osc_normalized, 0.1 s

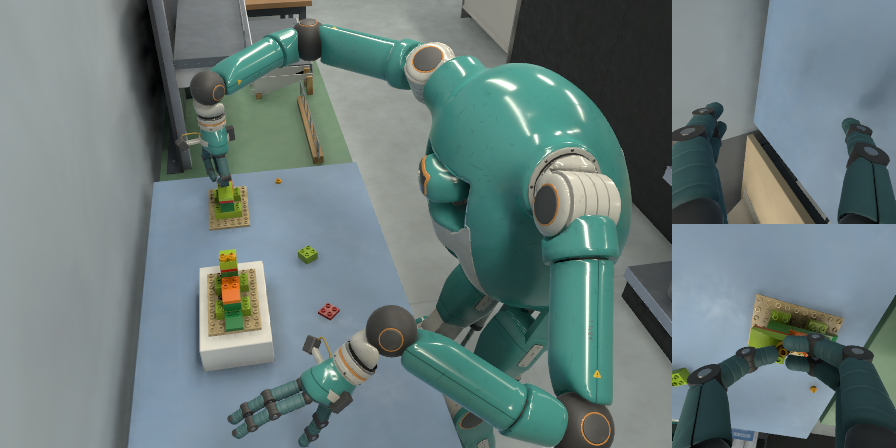R 530 -355 99, 1 0 -100, 16 -99 0, 5, tips 0 -14 130, 12 7 131, -12 9 131. L 568 325 106, 76 1 -65, -65 -10 -76, 126, tips 0 75 145, 12 -74 147, -12 -74 147. Base. Camera 643 837 907, -25 -74 -63, -95 32 0

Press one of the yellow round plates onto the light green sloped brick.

[0.000, 0.000, -0.002, 0.000, 0.000, 0.000, 1.00, 0.000, 0.000, 0.000, 0.000, 0.000, 0.000, 0.000, 0.000, 0.000, 0.000, 0.000, 0.000, 0.000, 0.000, 0.000, -1.00, 0.000, 0.000, 0.000, 0.000, 0.000, 0.000, 0.000, 0.000, 0.000, 0.000, 0.000, 0.000]
